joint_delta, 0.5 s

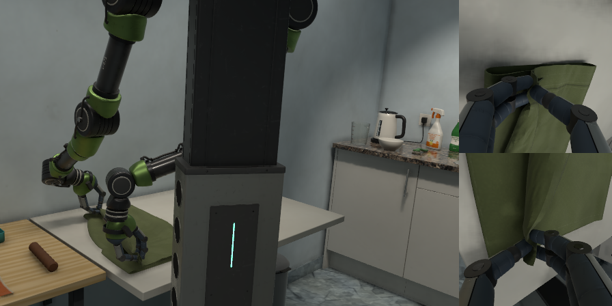R joints -92 19 52 3 -65 153, 97 187 40, 26 -49 -83, 39 -73 56, 0, tips 0 -12 144, 12 1 145, -12 1 145. L joints 29 19 39 72 -80 59, 534 277 40, 23 -44 -87, 41 -77 50, 0, tips 0 2 142, 12 -12 145, -12 -13 146. Torso joints 816. Base. Camera -1155 361 605, 93 -32 -20, -31 -95 6

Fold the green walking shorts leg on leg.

R499496503501501500525t500488501i500522501m500521501 L500501497500501498526t500522503i500489501m500490501 B500500500
